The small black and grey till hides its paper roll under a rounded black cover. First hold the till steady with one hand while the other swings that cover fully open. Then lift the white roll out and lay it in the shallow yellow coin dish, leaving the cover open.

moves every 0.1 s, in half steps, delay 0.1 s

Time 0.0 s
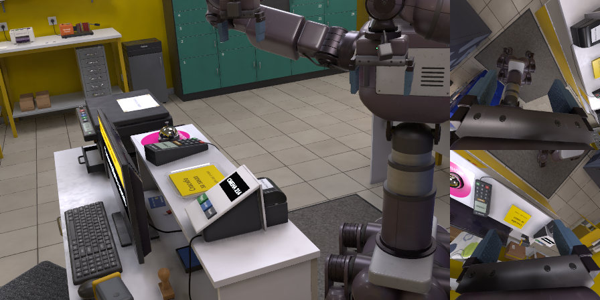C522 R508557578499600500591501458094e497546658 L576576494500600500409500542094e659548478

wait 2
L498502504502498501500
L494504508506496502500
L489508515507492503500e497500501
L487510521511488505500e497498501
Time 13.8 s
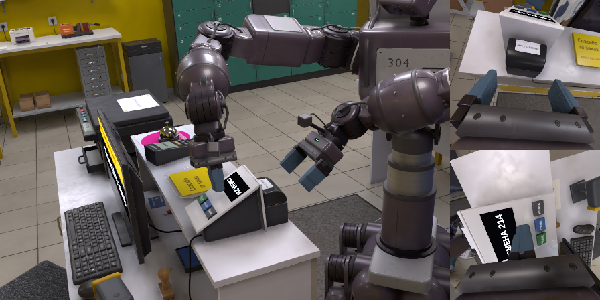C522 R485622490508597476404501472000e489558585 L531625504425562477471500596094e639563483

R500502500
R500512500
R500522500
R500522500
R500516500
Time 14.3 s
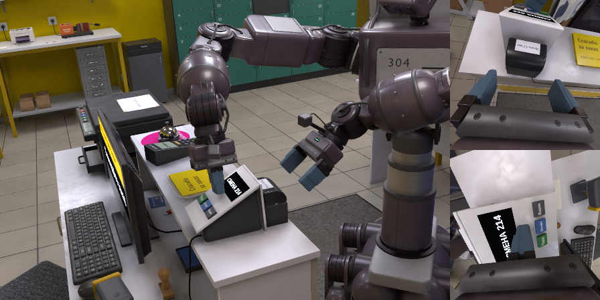C522 R485624490508597476404501472000e489559585 L531625504425562477471500596094e639563483

R500522500
R500526500
R500528500
hold
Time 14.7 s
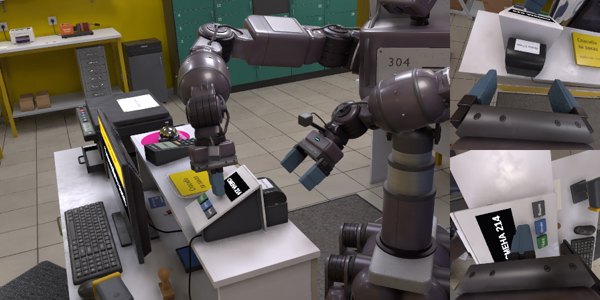C522 R485624490507597475404500472000e489559584 L531625504425562477471500596094e639563483

hold
L487504495499500502500
R500532500 L474506489498500506500
R500534500 L463510485498500510500
R500538500 L458512482497500512500
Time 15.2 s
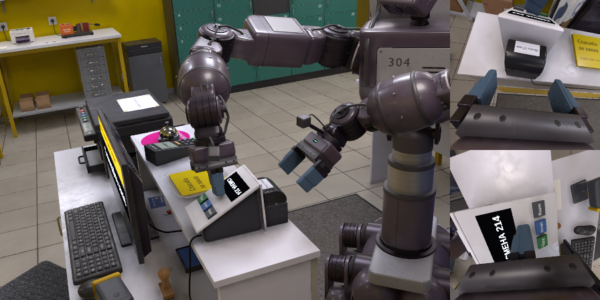C522 R485624490508597475404500472000e489560584 L529626503423560477471500596094e638565484

R500542500 L455516483497502512500e478534510
R500546500 L455512483497502512500
R500548500 L461512484498500510500
R500550500 L469510485498500506500
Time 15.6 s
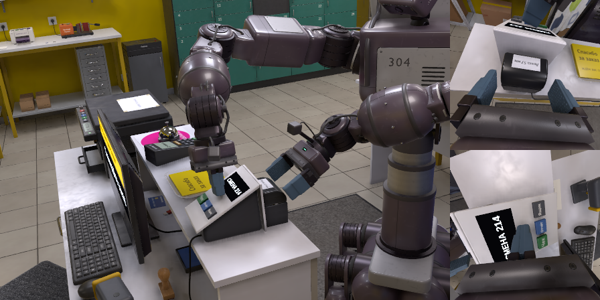C522 R485624490508597475404500472000e489560584 L520628500418553476472500596094e634572486

L480506490498500504500
hold
hold
L495502496500500500497
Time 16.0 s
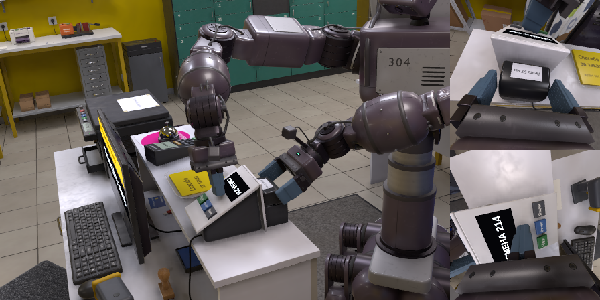C522 R485624490508597475404500472000e489560584 L517629499417550476472500596094e633576487

hold
hold
hold
L497502497501500498497
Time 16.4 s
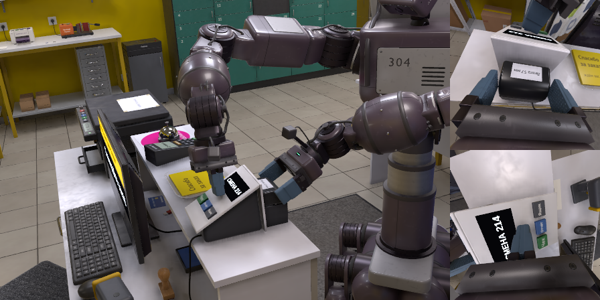C522 R485624490508597475404500472000e489560584 L517629499417549476472500596091e633576487

hold
L495502496500500500497
hold
R500552500 L495504496500500500497
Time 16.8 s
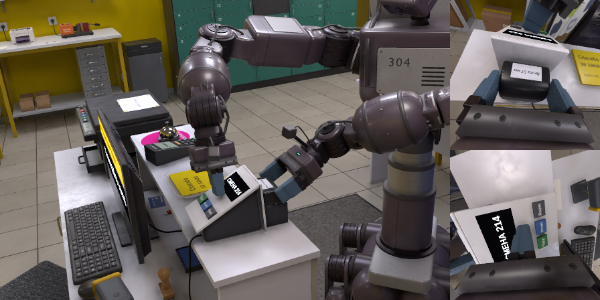C522 R485624490508597475404500472000e489560584 L517629499417550476472500596085e633576487

hold
L495504496501500498497
hold
hold
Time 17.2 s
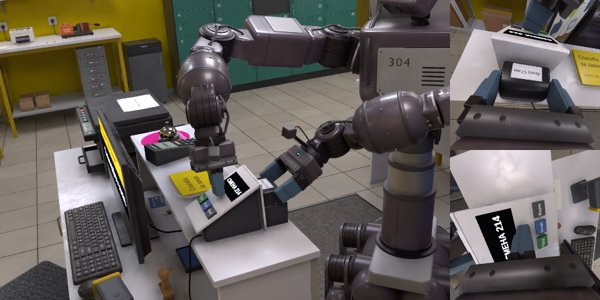C522 R485624490508597475404500472000e489560584 L517629499417550475472500596084e632576487

L497496497501500498500
L499488497502500494500
L499476497504500491500
L497468497504502491500
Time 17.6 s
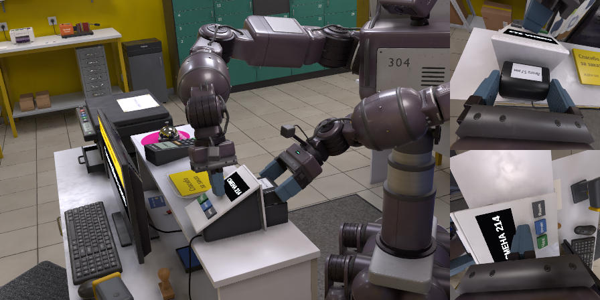C522 R485624490508597475404501472000e489560584 L517628499419553476471500596084e632574487

L491466496504502491500
L485470494504500491500e484444517
L479470493502502490500e479442524
L475476492502502490500e478452526
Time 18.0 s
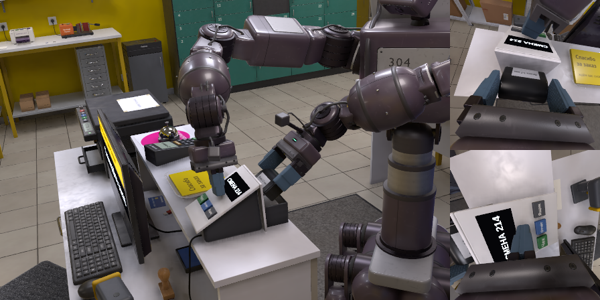C522 R486624490508597475404500472000e489560584 L517621499424560477471500596084e630562490

L472478490504502491500e476462527
R500554500 L467484491501502492500e473470530
L463484489502502494500e474482526
L462490488
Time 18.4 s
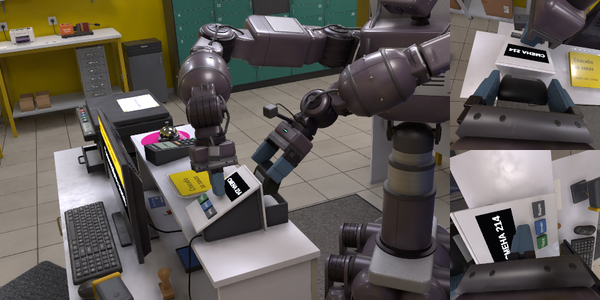C522 R486624490507597475404500472000e489560584 L513616497428566478472500596084e625552495

L465496490
L469500491
L476504494
L484506496500502500500
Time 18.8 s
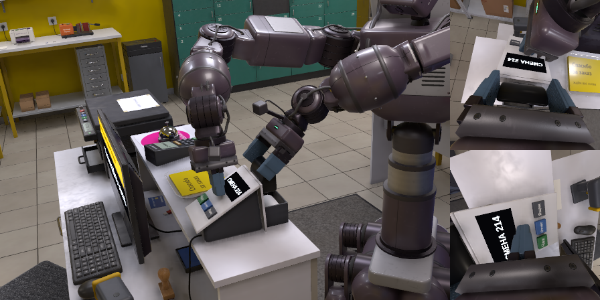C522 R486624490507597475404500472000e489560584 L508614496429567479471500596084e621552499

L488508497
hold
hold
R498556499
L486508496
